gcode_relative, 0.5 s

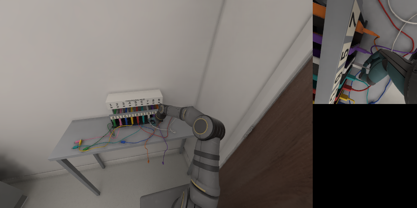R 596 80 913, 46 79 -41, -15 -38 -91, 0, tips 14 31 90, 16 44 92, 6 38 53. Base. Camera 24 141 1504, 79 -17 -59, -21 -98 0

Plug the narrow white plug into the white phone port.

G91 G1 X5.7 Y-0.5 Z0.1 A0.0 B0.0 C0.0 S0.2
M100 (thumb) 0.4 1.1 -0.6
M100 (index) 0.5 -1.0 -0.6
